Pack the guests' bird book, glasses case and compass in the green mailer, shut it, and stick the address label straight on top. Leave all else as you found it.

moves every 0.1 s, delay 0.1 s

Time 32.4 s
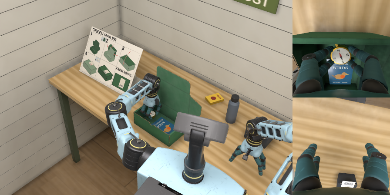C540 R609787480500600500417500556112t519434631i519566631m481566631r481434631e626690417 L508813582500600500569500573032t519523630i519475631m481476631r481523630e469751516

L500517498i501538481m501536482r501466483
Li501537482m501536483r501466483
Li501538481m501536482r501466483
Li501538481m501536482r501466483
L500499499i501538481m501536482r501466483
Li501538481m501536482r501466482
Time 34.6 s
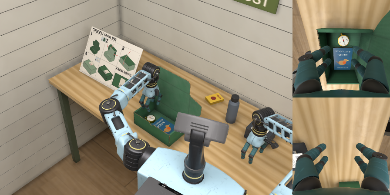C540 R618787493500600499432499427072t519456631i519544631m481544631r481456631e641712422 L507789577500600502569499573052t518534631i519466631m481466631r481534631e464744515

R509500513501457500500 L492495465
R510500514501457500500
R511500514501457500500e497509509
R510500514500457500500
R509499513500457500500
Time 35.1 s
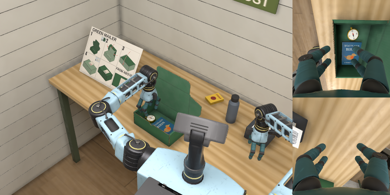C540 R622787500499600499491499400074t519455631i519545631m481545631r481455631e640718426 L505787567500600501569499573052t518534631i519466631m481466631r481534631e454742509

R507499510501464500500
R505499506501477500500
hold
hold
hold
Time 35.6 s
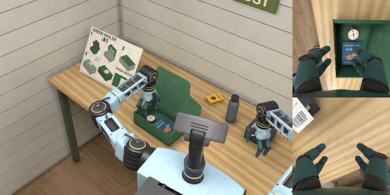C540 R624787503499600499523500403074t519455631i519545631m481545631r481455631e640720428 L505787567500600500569500573052t518534631i519466631m481466631r481534631e454742509

hold
hold
R500500498 B503504502
B508510506
B515518511
B520526515
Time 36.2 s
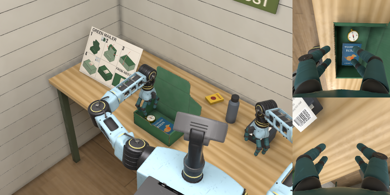C540 R623786506499600500524500403074t519455631i519545631m481545631r481455631e639720431 L502786569500600501568500573052t518534631i519466631m481466631r481534631e453743511

B526533519
B530539523
B535544527
B538549529
B541553531
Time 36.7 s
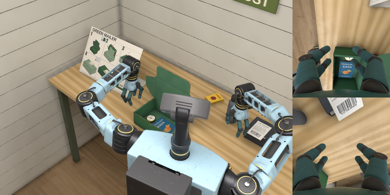C540 R604787541500600500533500406074t519455631i519545631m481545631r481455631e626720469 L478786592500600501561500579052t518534631i519466631m481466631r481534631e433743531

B542556533
B543557534
B544558534
B544557534
L501499498 B542555533
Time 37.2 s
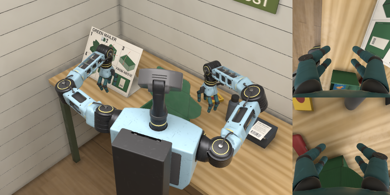C540 R573787584500600500544500410074t519455631i519545631m481545631r481455631e605720514 L442787620500600500551500586052t518534631i519466631m481466631r481534631e406742553

B540552531
B537549529
B534544526
B529538522
B525531518
